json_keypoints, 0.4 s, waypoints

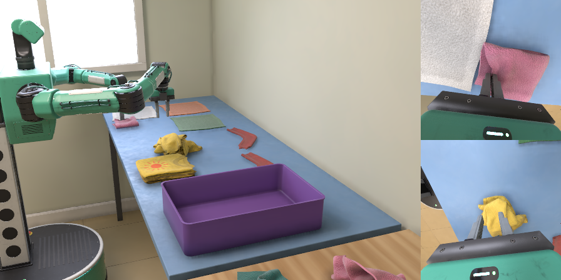R 614 -124 154, 0 0 -100, 100 -1 0, 35. L 481 311 20, 0 -8 -100, 1 -100 8, 4. Base. Camera 187 -2062 740, 30 89 -34, 94 -33 -2
{"right": {"points": [613.8, -124.2, 274.4, 586.6, -124.2, 154.3, 641.7, -124.7, 154.5]}, "left": {"points": [481.3, 321.0, 139.9, 481.5, 299.4, 21.3, 481.4, 323.0, 19.4]}, "base": [0.0, 0.0, 0.000]}

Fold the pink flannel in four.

{"right": {"points": [613.7, -124.5, 274.3, 586.9, -124.5, 154.1, 641.9, -125.0, 154.4]}, "left": {"points": [482.3, 310.2, 159.9, 482.9, 290.1, 41.2, 482.9, 310.1, 39.5]}, "base": [-0.4, -0.3, 0.000]}
